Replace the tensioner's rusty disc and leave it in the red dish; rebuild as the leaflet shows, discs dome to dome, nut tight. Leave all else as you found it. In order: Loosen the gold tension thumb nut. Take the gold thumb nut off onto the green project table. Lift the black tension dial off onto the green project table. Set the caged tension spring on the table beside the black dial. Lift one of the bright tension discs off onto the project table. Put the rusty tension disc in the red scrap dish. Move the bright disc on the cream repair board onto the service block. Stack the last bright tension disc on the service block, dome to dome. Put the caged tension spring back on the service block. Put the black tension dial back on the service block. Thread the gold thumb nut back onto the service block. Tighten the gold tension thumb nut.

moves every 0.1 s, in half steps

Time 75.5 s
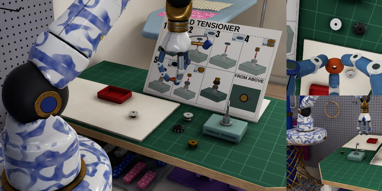C525 R524605506501600500428500431025t500480646i518511647m481511647e499510435

R408508554500486500500
R408510554500486500500
R408512554502486501500i495497498m506499498
R411516554502486501500
R411520554500486500500
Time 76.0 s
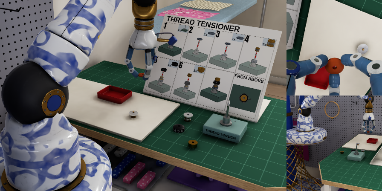C525 R502607519500600500436500423025t500480646i518510647m481511647e492513445

R411524554500486500500
R412532552502486501500
R418540547502486501500
R437548535502486501500t500502499i494499497m505497498
R458552524502488501500
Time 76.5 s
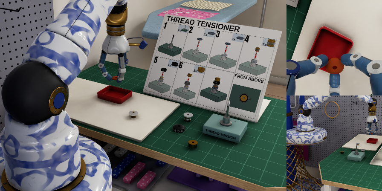C525 R479616532500600500447500415025t500480646i518510647m482511647e484523458

R481534513502492501500
R494512505
hold
hold
R502510497
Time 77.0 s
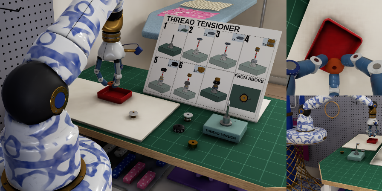C525 R475622534499600500451500413025t500480646i518510646m481511647e483525460

R505522494501498498500
R506532495
R504532495
R502528497
R501522498
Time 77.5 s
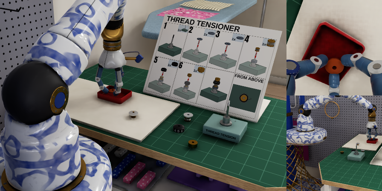C525 R476629533500600501452500412025t500480646i518510646m481511647e484528461

R500516500
R499510502
R500504500
hold
hold
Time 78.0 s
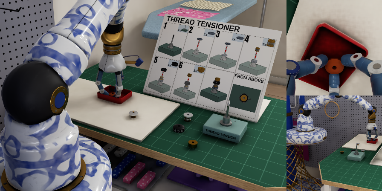C525 R476632533500600501452501412025t500480646i518510646m481511647e484529462

R500500500
Ri496499499m505499498
Rt500501500i499500500m502500500
Rt500499500i501500500m499500500
Rt500498500i501501500m499500500
Rt500498500i501501500m498501500
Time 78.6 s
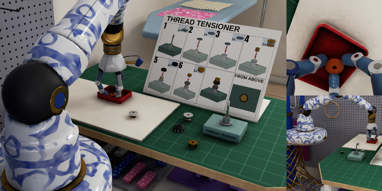C525 R476632533500600501452501412028t500478646i519511647m480511647e484529462

Rt500497500i502501500m498501500
hold
Rt500498500
hold
hold
R502468497t500495500i505503500m496502499
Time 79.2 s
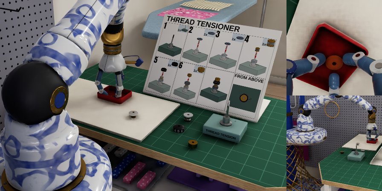C525 R476631533500600501452500412033t500475647i521512647m478512647e484529462

R506440489500506500500
R520442463500516500500
R534464433497526500500
R546480417497532500500
R548490411499534502500e510442443
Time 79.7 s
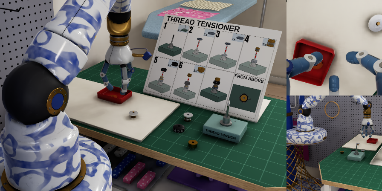C525 R484620519500600501435501424043t500471647i526515647m474514646e486516451

R548500411499534502500e508450446
R547506413498534499500
R542516426497534500500
R530520445497530500500
R517516470497518500500
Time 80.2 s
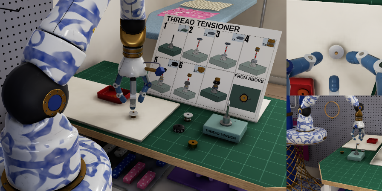C525 R494624500500600500416500445043t500471647i526515647m474514646e488506440

R506506489
R500500497500502500500
hold
hold
R503514500
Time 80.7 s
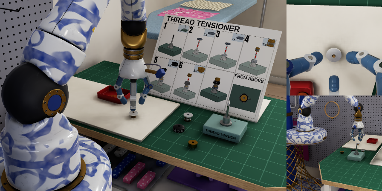C525 R494624500500600500415500447043t500471647i526515647m474514646e488506440

R504528501
R503532500
R501528498
R500522500
R500516500
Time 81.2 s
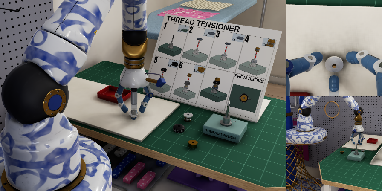C525 R495631500500600500415500447043t500471647i526515647m474514646e490510443

R500508500
hold
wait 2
Rt500505500i496497500m504498500
hold
Rt500505500i496498500
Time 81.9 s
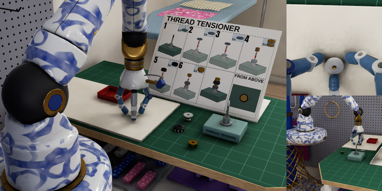C525 R495632500500600500415500447036t500474647i523513647m477513646e490510443

Rt500505500i495498500m504498500
Rt500505500i495498500m504498500
Rt500505500i496497500
Rt500505500i496497500m504498500
Rt500502499i497498499m502499499
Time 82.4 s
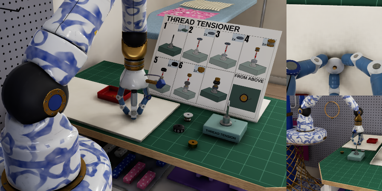C525 R495632500500600500415500447027t500480647i519511647m480511647e490510443

Rt500503498i495497497m504498498
hold
R500498500i496498498
R500494500
R500488500
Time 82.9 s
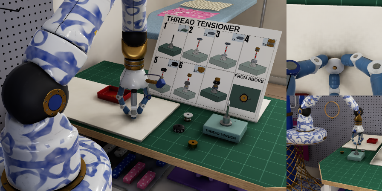C525 R495632500500600500415500447025t500480646i518510646m481511646e490510443

R500482500
R500478500
R500476500
R500480500
hold
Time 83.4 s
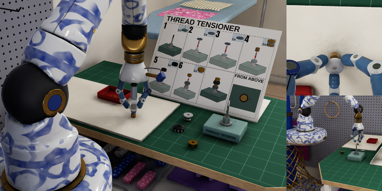C525 R495626500500600500415500447025t500480646i518511646m481511646e489507441

hold
hold
R510462497
R523428492
R548422486
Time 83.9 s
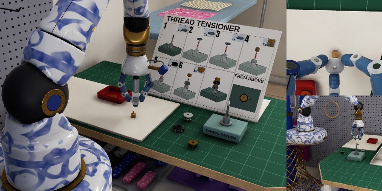C525 R497619499500600500415500447025t500480646i518511646m481511646e489504436

R573438482
R590452479
R595464478
R599474476
R601482475500502500500
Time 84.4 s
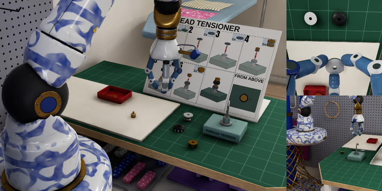C525 R520607494500600500415500447025t500480646i518511646m481511646e495502428

R601486475
R602490476
R602494476
R601498475498502499500
R595504478t500502499i496499498m503497498
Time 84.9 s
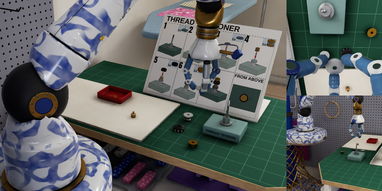C525 R547604487499600500415500448025t500480646i518511646m481511646e506509425

R587510480
R563518485
R537522490
R515516496
hold
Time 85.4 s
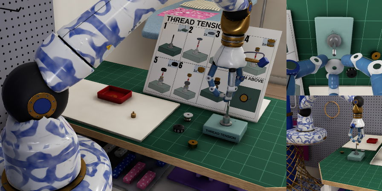C525 R561608484500600500415499448026t500480646i517511646m480510646e513517425

hold
hold
Ri497498499m504499499
hold
hold
hold
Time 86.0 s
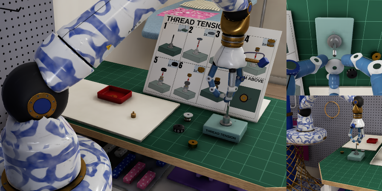C525 R561608484500600500415500448026t500480646i518511646m481511646e513516425

hold
R508500496
R517500490
R520502490
R513504492
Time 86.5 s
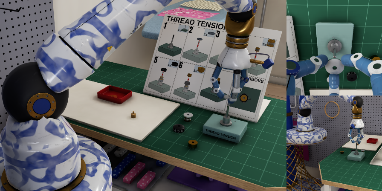C525 R564609482500600500415500448026t500480646i518511646m481511646e514517425

R506504495
R501504498
R499508502
R495510504
R496508502
